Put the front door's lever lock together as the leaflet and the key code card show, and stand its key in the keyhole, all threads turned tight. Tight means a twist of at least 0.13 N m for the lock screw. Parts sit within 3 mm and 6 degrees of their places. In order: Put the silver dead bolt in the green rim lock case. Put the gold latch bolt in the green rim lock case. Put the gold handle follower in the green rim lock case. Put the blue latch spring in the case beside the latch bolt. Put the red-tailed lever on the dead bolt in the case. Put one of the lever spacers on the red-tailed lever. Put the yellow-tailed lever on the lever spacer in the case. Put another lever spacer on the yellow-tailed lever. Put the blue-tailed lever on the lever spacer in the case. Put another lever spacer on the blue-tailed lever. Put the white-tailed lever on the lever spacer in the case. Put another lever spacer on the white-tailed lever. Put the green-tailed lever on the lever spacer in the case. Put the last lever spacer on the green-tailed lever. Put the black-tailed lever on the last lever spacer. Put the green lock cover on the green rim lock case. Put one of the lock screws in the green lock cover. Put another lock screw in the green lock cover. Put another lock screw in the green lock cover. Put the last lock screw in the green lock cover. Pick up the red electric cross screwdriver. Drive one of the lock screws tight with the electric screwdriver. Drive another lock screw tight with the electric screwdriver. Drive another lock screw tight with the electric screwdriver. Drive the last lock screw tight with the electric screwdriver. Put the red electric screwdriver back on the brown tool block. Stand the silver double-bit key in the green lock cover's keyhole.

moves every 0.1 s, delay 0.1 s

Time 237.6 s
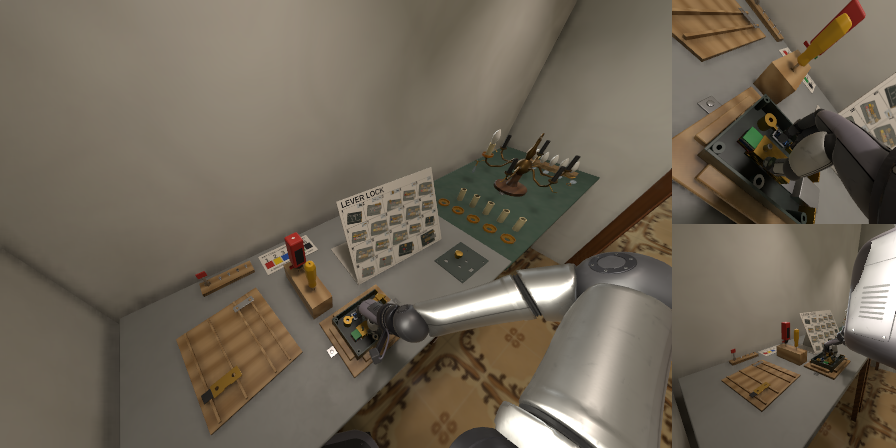C543 R519657315497600499444500583016t513520604i512559605m505537562r492534556e588562285

R457481508501494498500e462481528
R439484511501490498500e445482537
R428489512501490498500e434487539
R423492511501492499500e428491535
R422494510e426495528
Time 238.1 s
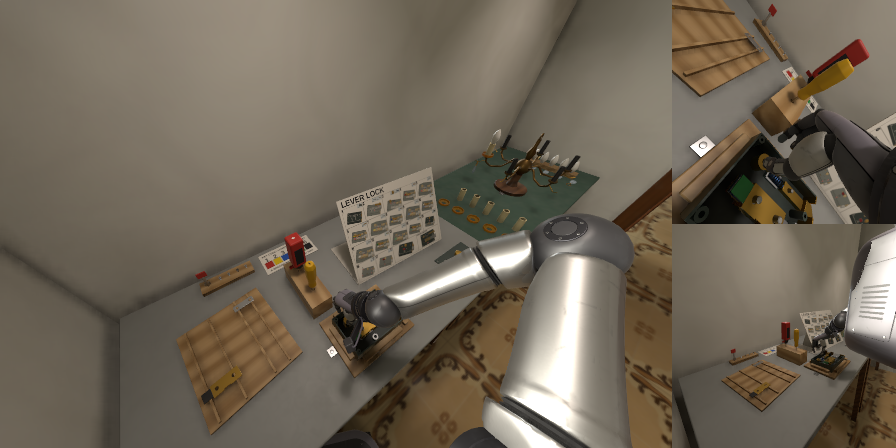C543 R504651318499600499438500578016t513520604i512559605m505537562r492534556e571554296

R422496510e427500521
R422497510e428503514
R422499510e428505507
R423503510e429509502
R426512509e433518499
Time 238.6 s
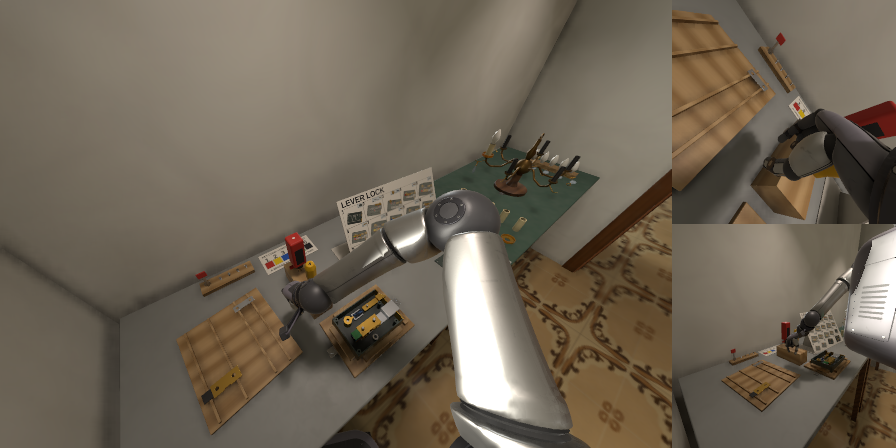C543 R468649323500600500434501575015t513520604i512559605m505537562r492534556e539554305

R429518512e436528496
R432521520e439533491
R437521525e444538488
R446521525e456545489
R460520519e474545492
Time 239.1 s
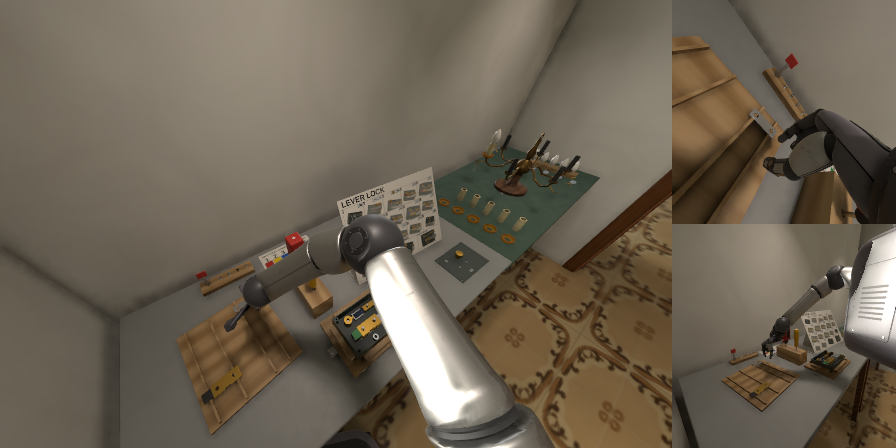C543 R437656330500600499434501575015t513520604i512559605m505537562r492534556e510565303

R479514512
hold
hold
hold
hold
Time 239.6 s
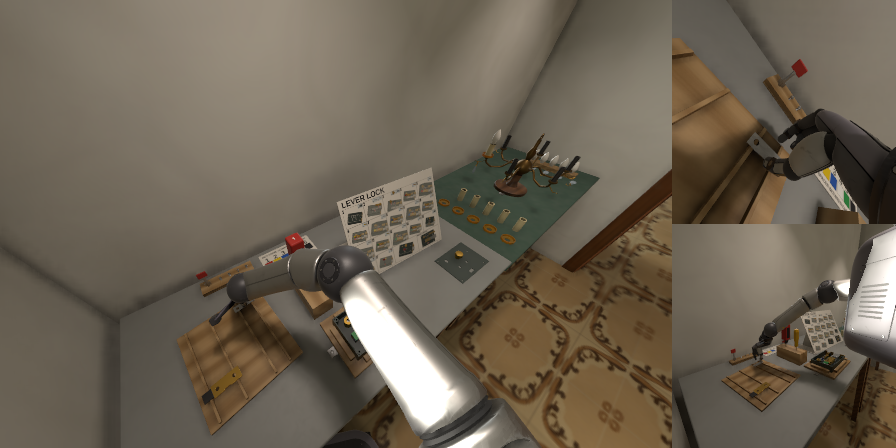C543 R426662335500600500434500575015t513520604i512559605m505537562r492534556e503577301

hold
hold
R501499499
hold
R501499499
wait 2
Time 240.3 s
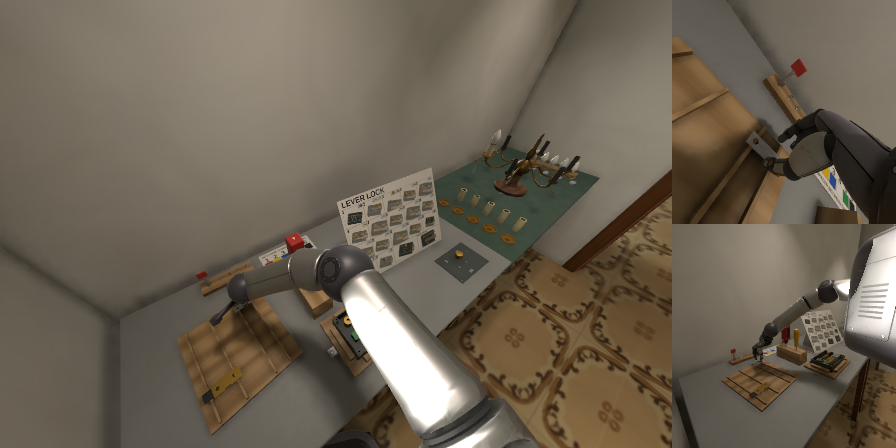C543 R427662336500600500434500575015t513520604i512559605m505537562r492534556e503577301

hold
R499504498500499500500t500505500i500495500
R498508498500498500500
R498510498
R499509499t500503499i500497499e500511500
R500507499t500507498i501493498m500500498r500500498e503513502
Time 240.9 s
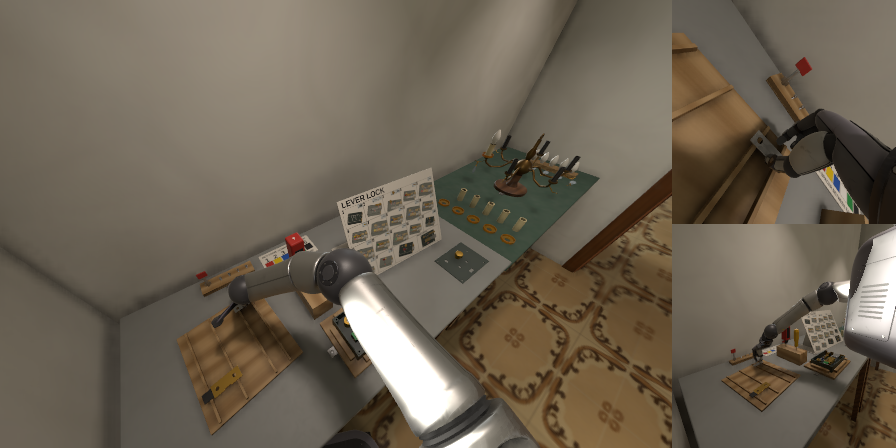C543 R427664335500600500433500574009t513524604i513555605m505537562r492534556e503579300

R501505500t500501500i500498500m500500501r500500499e504510502
Rt500504499i500496499m500500499e502505501
Rt501506499i501494499m500500497r500500498
Rt501507498m500500497
Rm500500497r500500498
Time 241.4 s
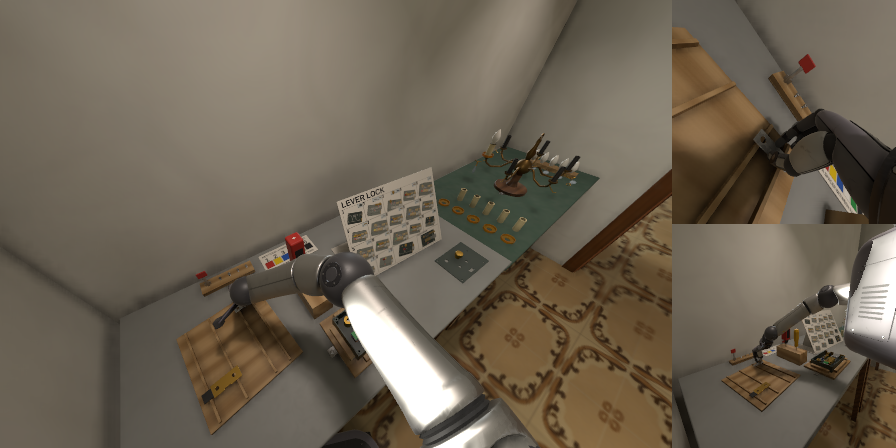C543 R427666335500600500433500574001t513529603i513549604m505537560r492534554e504581301

Rt500502499i500498499m500500497r500500498
Rr500500498
Rt500504499i500496499m500500497r500500498
Rr500500498
Rt501505499m500500498r500500498
Rm500500498r500501498
R500501499i501496498r500501498
Rm500501498
R500499499t500505498r500501499
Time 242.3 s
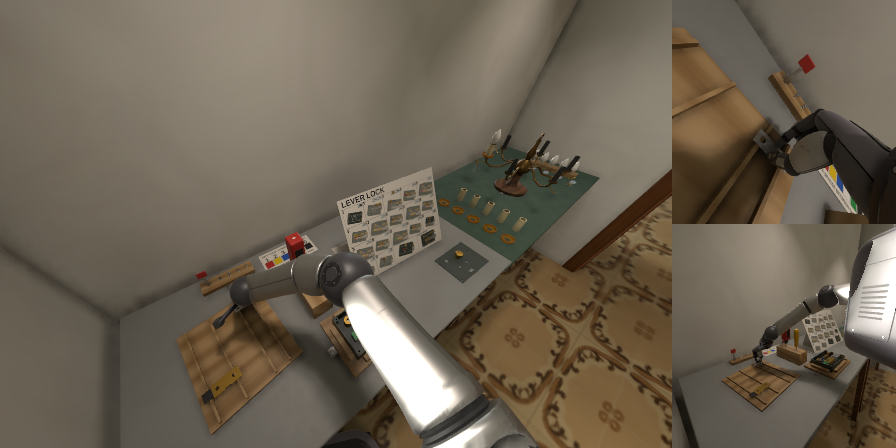C543 R427666335500600500433500574001t513529603i514549604m505537554r492535548e504581301

R500496499r500501499
R499492499
R500485499
R505472496
R512460492500501500500r500501500
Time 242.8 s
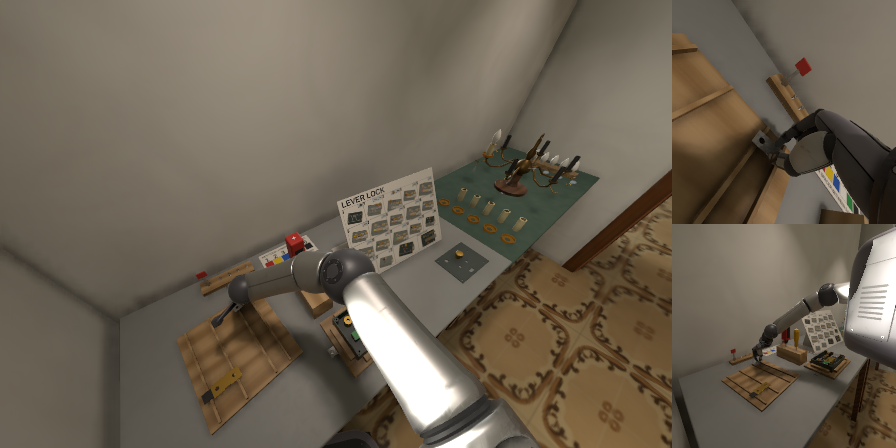C543 R427663335500600500433500574001t513530603i514549604m505538553r492536547e504580301

R528457483499502500500e532458511
R543463473499502501500
R556476467499502501500
R563488465499502502500
R567497466498503501500
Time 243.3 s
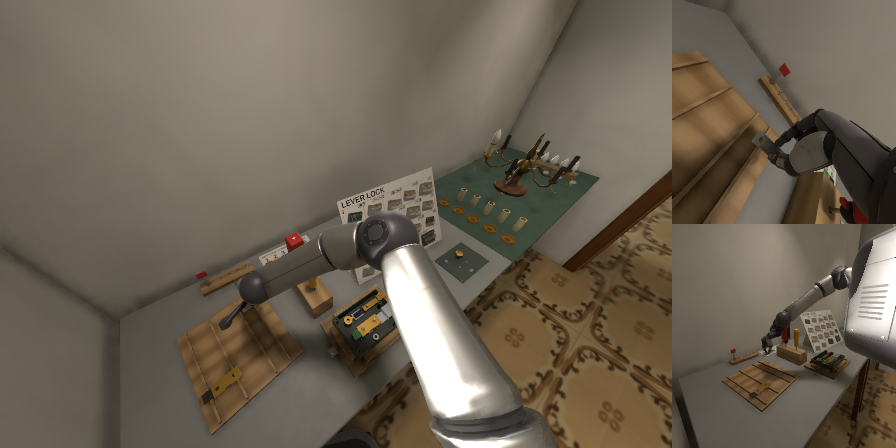C543 R442648326499600500435500576001t513530603i514549604m505538553r492537547e518563305

R569502469498503501500e562494504
R571505474498503501500e565500501
R572505479498503501500e569503496
R573502487498503501500
R573497495498503501500
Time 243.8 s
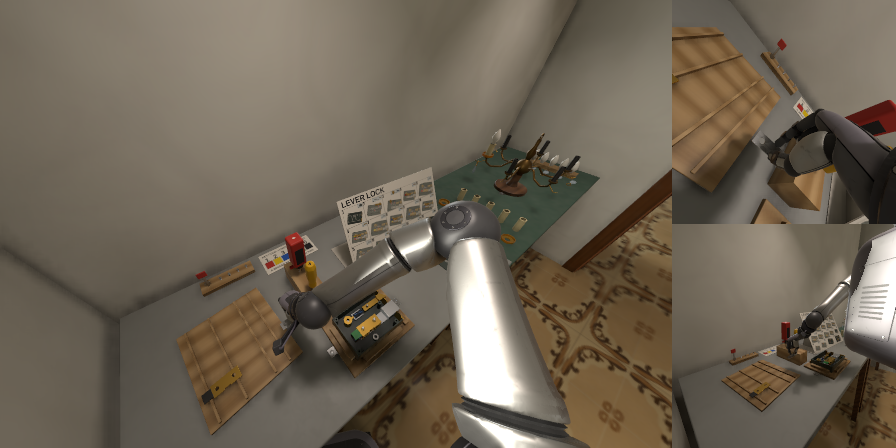C543 R473649315496600498438500578001t513530603i514549604m505538553r492537547e546559306

R572492505498503501500
R570488513498503501500e569487461
R569485518e561484455
R567486519499502501500
R562498507
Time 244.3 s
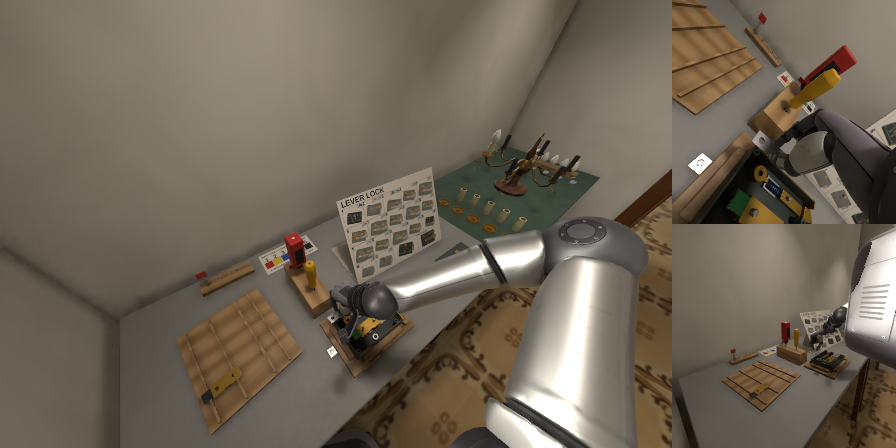C543 R504645319494600495441500581001t513530603i514549604m505538553r492537547e576555293

R554513493
R536528485
R519533487
R507525493
R502513498
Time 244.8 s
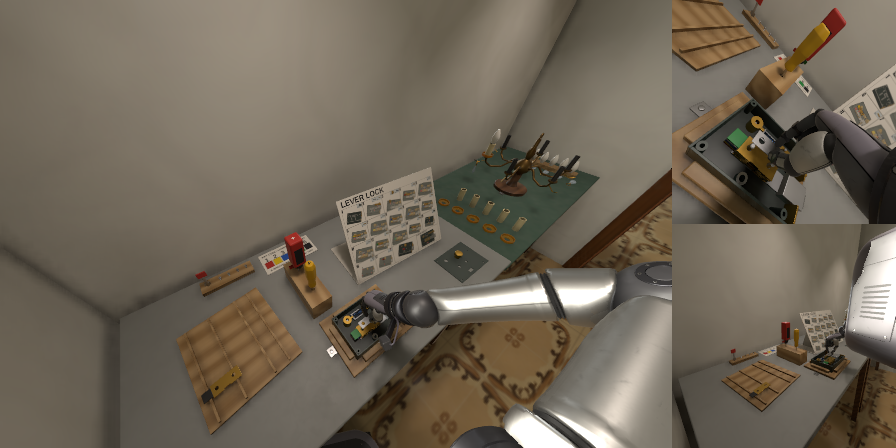C543 R522652317493600495442500581001t513530603i514549604m505538553r492537547e592560279

hold
hold
hold
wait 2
R497499499
R496499499
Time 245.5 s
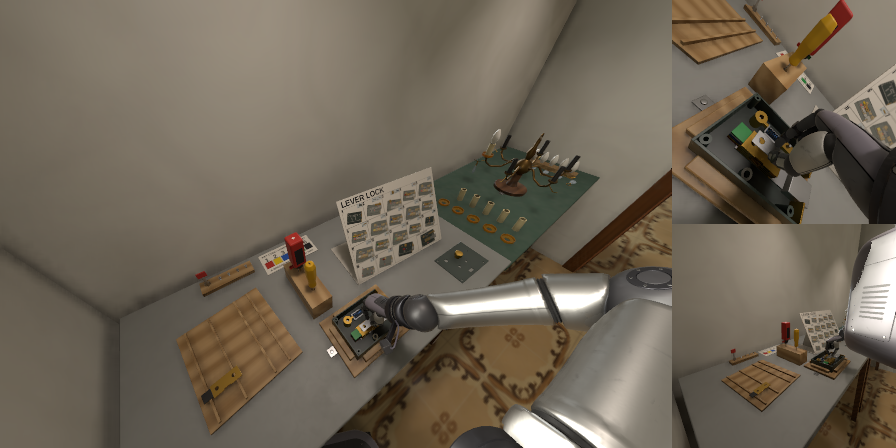C543 R523654316493600495442500581001t513530603i514549604m505538553r492537547e593562279

hold
R498500500
hold
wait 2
R499500500500501500500
R499502500500504500500
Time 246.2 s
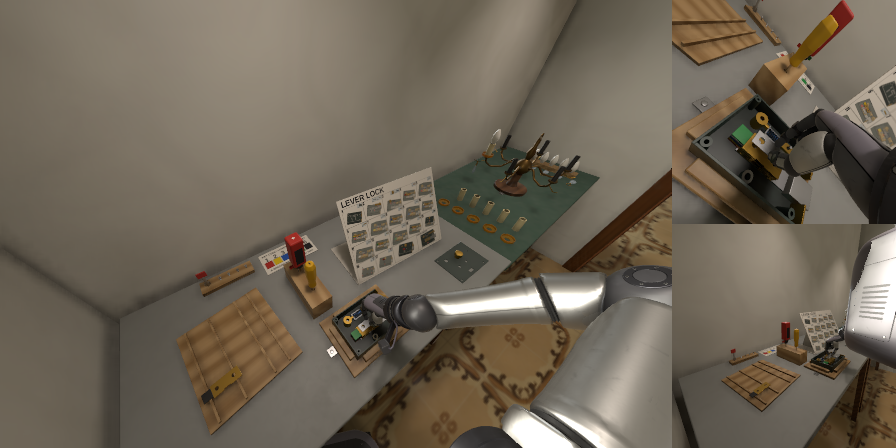C543 R522655316493600495442500582001t513530603i514549604m505538553r492537547e592563280

R499504500
R499506500500503500500
R499506500
R499507500
R500507499
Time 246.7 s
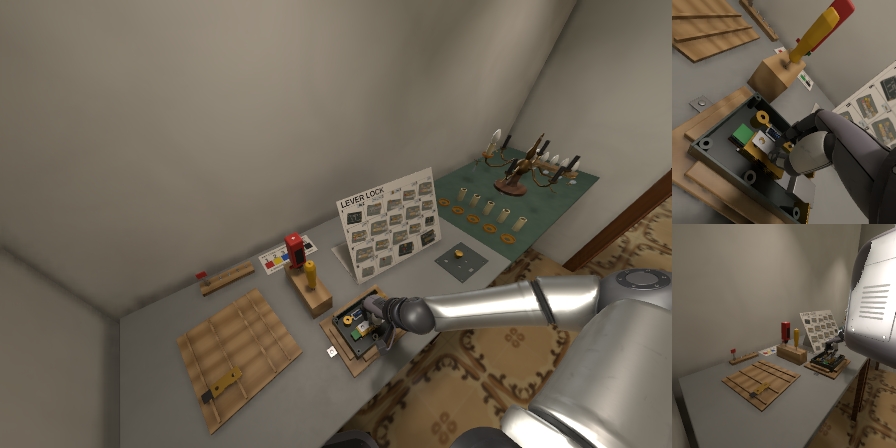C543 R522656317493600495445500584001t513530603i514549604m505538553r492537547e592565280

R500507500
R499506500
hold
R499501499
hold
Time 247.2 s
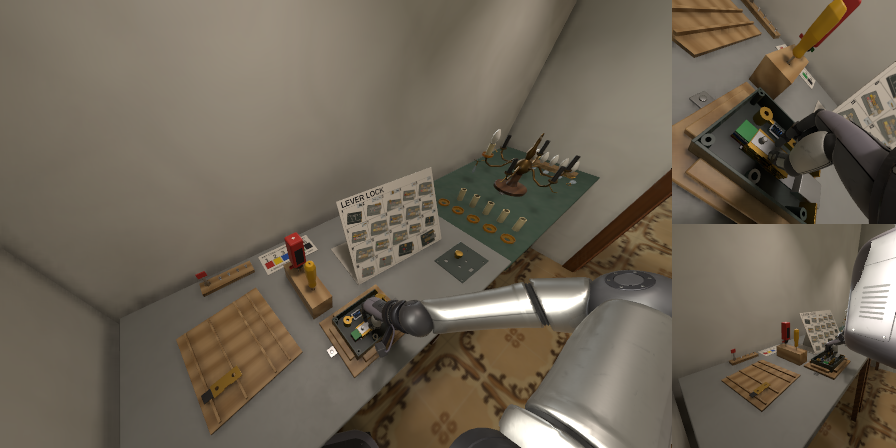C543 R522659317493600495445500584001t513530603i514549604m505538553r492537547e592567281

hold
hold
Rt501504499
Rt501500500i500499500m500499502r500499502
Rt500494501i499506501m500499506r500497505
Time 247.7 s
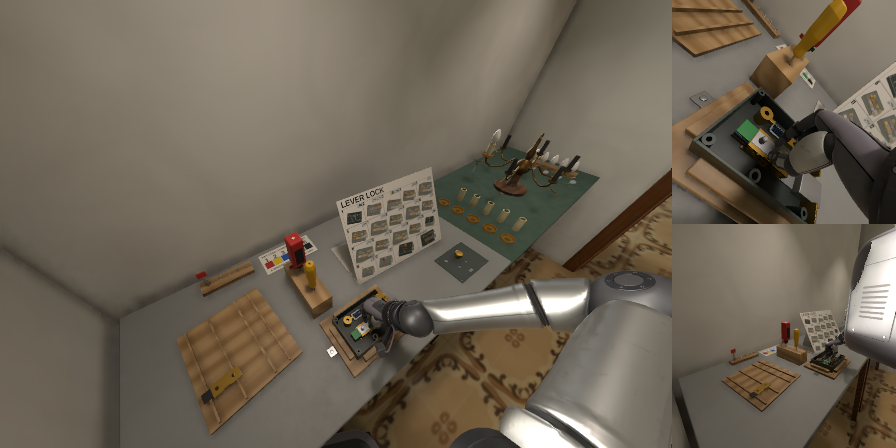C543 R522659316493600495445500584001t513529603i514549604m505538553r492537547e592567281

Rt500491501i499509501m500498507r500499506
Rm500500507r500498506
hold
R499499500m500501503
R499496500r500500501e501499498
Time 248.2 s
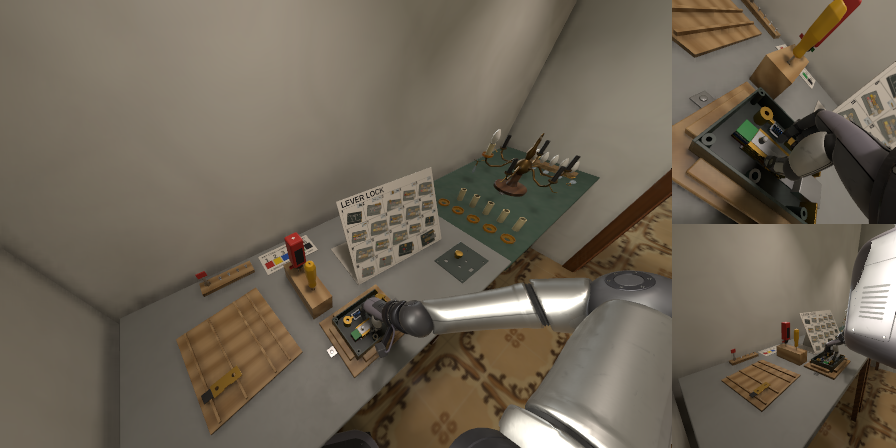C543 R522659316493600495445500584013t513521604i513558605m505536561r492533555e592567281

R499492500e502497496
R499487499e501494495
R495484499e499489498
R482480500500499499500e489486509
R466481499
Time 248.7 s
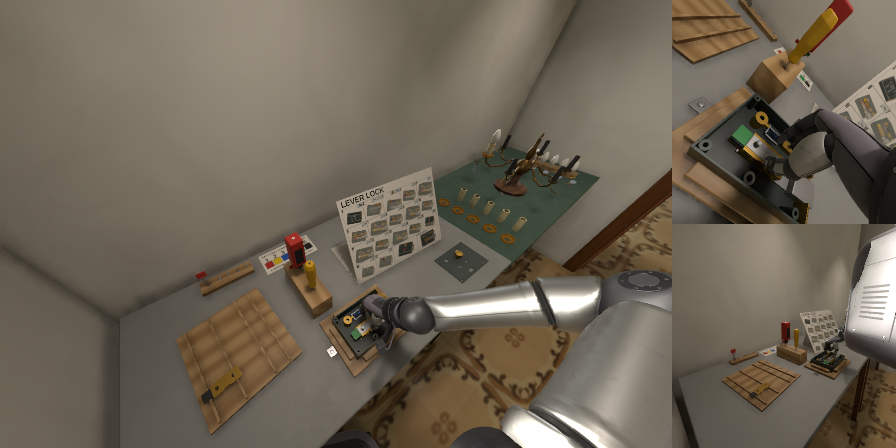C543 R521655317493600495446500584014t513520604i513558605m505537562r492534555e593565280

R449490497501498499500
R438501491501498499500
R434511481501497499500
R436515471501497499500e442523543
R439516463501497499500
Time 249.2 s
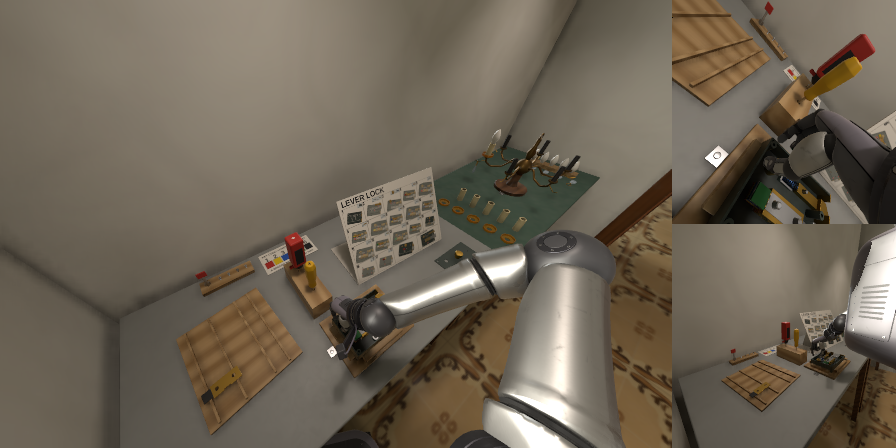C543 R499654313496600496443501582014t513520604i513558605m505537562r492534555e577563295

R440513460501497500500
R439509462501496500500e432525523
R436506465501496499500e429522517
R434503468501496499500
R433501471502496499500
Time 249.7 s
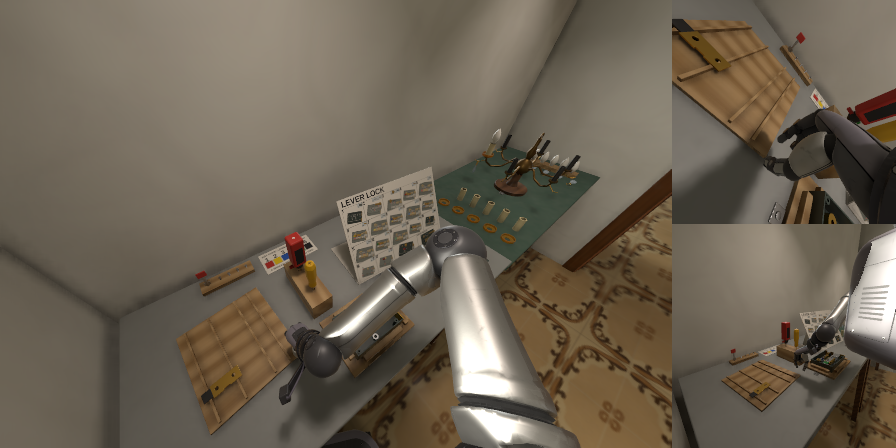C543 R475658299497600497439501579014t513520604i513558605m505537562r492534555e548573308

R433501472502496499500e430514496
R432500474501497499500e434515490
R432501475501497499500e436516484
R434501477501497499500e440512480
R442504481e450514479
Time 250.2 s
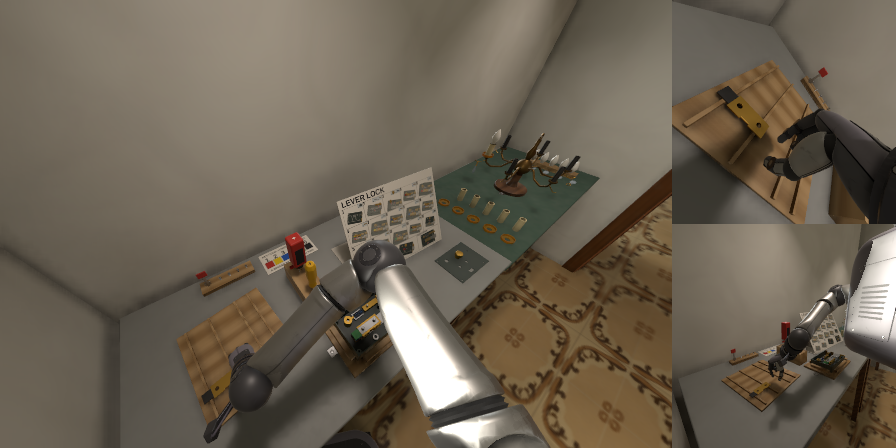C543 R443659286500600499435500576014t513520604i513558605m505537562r492534555e518580307

R455506485
R474505491
R489502496
hold
hold
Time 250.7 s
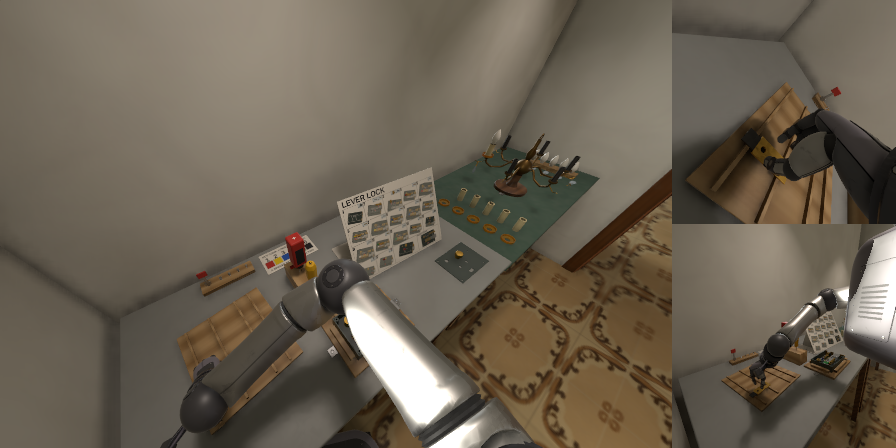C543 R428661282500600500434500575014t513520604i513558605m505537562r492534555e503585300

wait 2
R501500500
R502500500
hold
R501500500
hold
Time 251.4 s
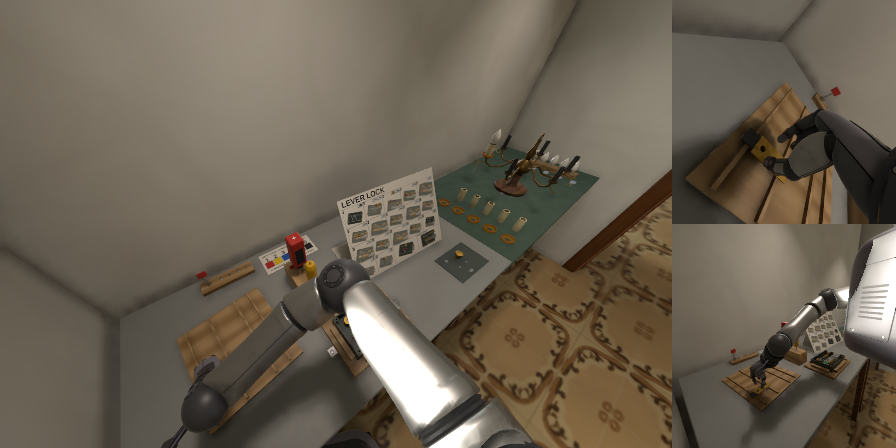C543 R428661282500600500434500575014t513520604i513558605m505537562r492534555e503585300

hold
R500504499500499500500
R500508499500498500500
R500510498
R499509499
R500507499
